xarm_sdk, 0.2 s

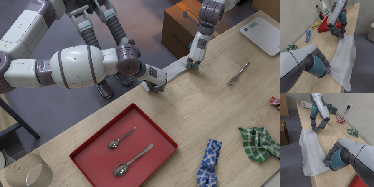R 638 -104 882, -15 0 -99, 70 71 -10, 0, tips 19 54 152, 30 61 155, 5 62 154. L 642 109 883, -14 0 -99, -72 69 10, 0, tips 21 -51 153, 28 -68 155, 4 -58 154. Base. Camera 1067 -472 1790, -41 29 -87, 58 81 0
right.set_servo_cartesian([638.1, -104.0, 882.4, -174.0, -6.1, 135.0])
right.set_gripper_position(0)
right.move_thumb(18.6, 54.5, 151.9)
right.move_index(29.9, 61.4, 154.5)
right.move_middle(4.9, 61.6, 154.0)
left.set_servo_cartesian([642.4, 108.9, 882.7, 174.1, -5.9, -133.4])
left.set_gripper_position(0)
left.move_thumb(21.3, -50.6, 153.4)
left.move_index(28.2, -68.0, 155.4)
left.move_middle(3.9, -58.3, 153.6)
base.move(0.0, 0.0, 0.0)

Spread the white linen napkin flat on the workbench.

right.set_servo_cartesian([664.7, -103.2, 882.0, -174.3, -6.0, 134.9])
right.move_thumb(25.7, 84.3, 137.3)
right.move_index(28.3, 39.3, 144.3)
right.move_middle(6.8, 51.2, 148.5)
left.set_servo_cartesian([669.7, 109.0, 881.7, 174.3, -5.6, -133.3])
left.move_thumb(26.0, -84.2, 137.6)
left.move_index(28.9, -43.1, 144.4)
left.move_middle(6.6, -49.2, 148.4)
base.move(0.1, 0.0, 0.0)
